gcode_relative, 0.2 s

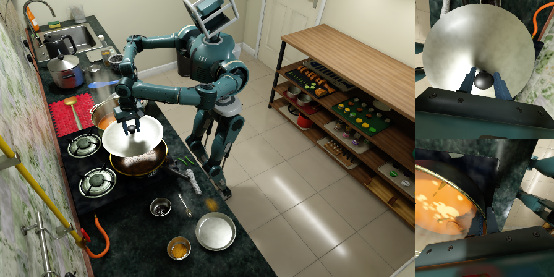R 464 -39 1062, -3 18 -98, -95 -32 -3, 10. L 574 261 1181, 9 5 -99, 100 1 9, 39. Base. Camera 705 1129 1992, -34 -60 -72, -87 49 0

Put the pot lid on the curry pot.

T1 G91 G1 X-4.5 Y-1.5 Z0.0 A0.0 B0.0 C0.0 S0.0
T2 G91 G1 X0.0 Y0.0 Z0.0 A0.0 B0.0 C0.0 S0.0
